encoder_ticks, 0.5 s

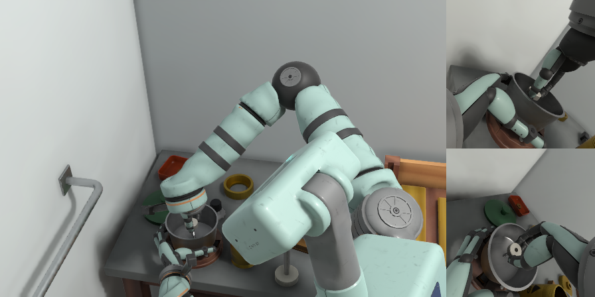R joints 125 62 -119 113 -133 100 -71, 533 -262 77, 0 0 -100, 41 -91 0, 21, tips 13 21 104, 18 56 106, 3 53 105. L joints 62 7 -57 77 3 -21 135, 531 -246 48, -8 -98 -17, -100 8 0, 81, tips 13 25 95, 18 -103 95, 3 -104 96. Torso joints 144. Base. Camera -81 553 1072, 42 -66 -62, -86 -50 -5
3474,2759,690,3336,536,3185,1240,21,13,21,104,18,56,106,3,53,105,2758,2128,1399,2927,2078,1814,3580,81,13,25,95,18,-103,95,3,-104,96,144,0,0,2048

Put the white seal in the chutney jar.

3464,2756,690,3335,531,3180,1250,6,14,34,101,17,46,103,4,50,104,2758,2127,1399,2927,2078,1814,3580,81,13,25,94,18,-104,94,3,-104,96,144,0,0,2048
